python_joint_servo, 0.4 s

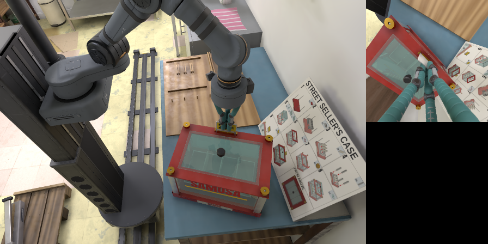R joints -15 46 39 92 -14 56 -25, 564 -162 232, 1 0 -100, 36 93 0, 7. Torso joints 880. Base. Camera 441 -647 875, -3 63 -77, 99 -8 -10
arm.servo_j([-0.270, 0.799, 0.688, 1.612, -0.252, 0.977, -0.430])
arm.gripper.move(0.007)
torso.move(0.880)
base.move(0.000, 0.000, 0.000)

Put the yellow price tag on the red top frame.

arm.servo_j([-0.273, 0.796, 0.701, 1.608, -0.262, 0.970, -0.414])
arm.gripper.move(0.028)
